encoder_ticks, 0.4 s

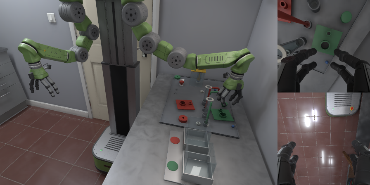R joints 13 -40 73 85 105 164 2, 372 -265 972, 0 0 -100, 0 100 0, 126, tips 18 -74 147, 18 74 147, -18 74 147, -18 -74 147. L joints 87 30 25 47 132 130 -20, 107 743 931, -2 -2 -100, -42 91 -1, 39, tips 18 31 146, 18 -24 146, -18 -25 146, -18 25 146. Torso joints 776. Base. Camera 982 514 1454, -81 -27 -52, -31 95 -1
2201,1596,2876,3015,3248,3918,2071,126,18,-74,147,18,74,147,-18,74,147,-18,-74,147,3034,2395,2330,2587,3544,3532,1824,39,18,31,146,18,-24,146,-18,-25,146,-18,25,146,776,0,0,2048

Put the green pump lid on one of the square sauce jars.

2201,1596,2876,3016,3248,3917,2071,126,18,-74,147,18,74,147,-18,74,147,-18,-74,147,3056,2409,2246,2608,3620,3433,2039,39,18,27,147,18,-27,146,-18,-28,146,-18,28,146,776,0,0,2048
